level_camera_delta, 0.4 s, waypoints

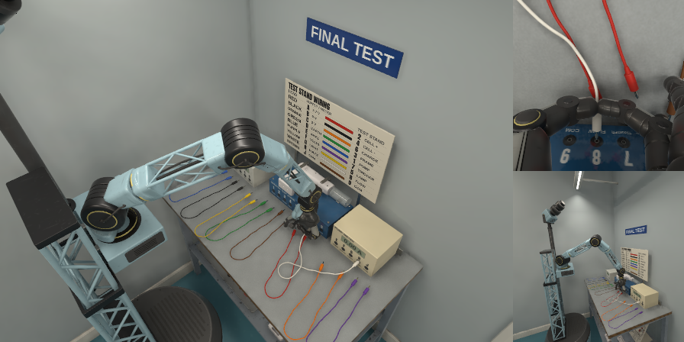R 167 1297 940, 2 100 1, -64 0 77, 0, tips 0 -12 159, 30 94 176, 0 8 161, -30 95 177. Camera 1326, -3 69 72, 100 4 0

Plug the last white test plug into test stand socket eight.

R507505506501500500500t500506496i500501500m500490494r500500500
